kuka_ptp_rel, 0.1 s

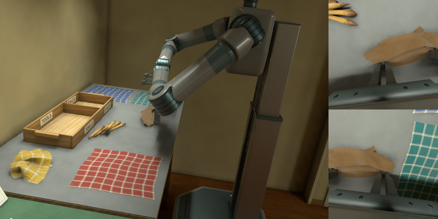R joints 65 31 -101 118 59 -80 92, 439 -106 13, 0 0 -100, -1 -100 0, 13. L joints 45 27 -78 118 51 -99 83, 422 77 13, 0 0 -100, -1 -100 0, 13. Torso joints 802. Base. Camera 254 1526 604, 9 -94 -34, -99 -13 10

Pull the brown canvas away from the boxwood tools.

R: PTP_REL {A1 -0.01, A2 -0.13, A3 0.04, A4 -0.09, A5 0.04, A6 -0.03, A7 0.02}
R: GRIP(10.5)
L: PTP_REL {A1 0.01, A2 -0.18, A3 -0.01, A4 -0.10, A5 0.00, A6 -0.08, A7 0.07}
L: GRIP(9.1)
